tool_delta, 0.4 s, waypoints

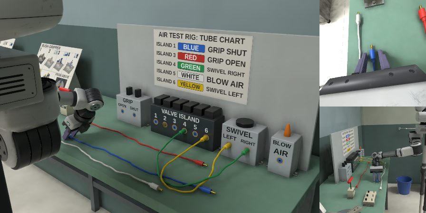R -360 505 1129, -54 76 35, 55 2 83, 32. Base. Camera 521, 0 33 95, 100 1 0

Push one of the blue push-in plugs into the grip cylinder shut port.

R500500500500500500471
